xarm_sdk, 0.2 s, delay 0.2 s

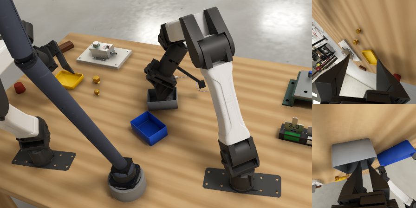R 328 -18 34, -36 54 -76, -90 -41 14, 18. L 309 306 117, 62 -10 -78, -43 78 -44, 75. Camera -529 -332 826, 70 27 -66, 24 -96 -14
right.set_servo_cartesian([327.6, -18.0, 34.4, 169.5, 39.6, -72.4])
right.set_gripper_position(209)
left.set_servo_cartesian([308.6, 306.2, 117.1, -150.4, 26.0, -137.1])
left.set_gripper_position(850)

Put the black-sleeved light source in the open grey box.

right.set_servo_cartesian([340.2, -31.8, 97.9, 171.9, 43.5, -70.6])
right.set_gripper_position(380)
left.set_servo_cartesian([308.6, 306.1, 117.1, -150.4, 26.0, -137.1])
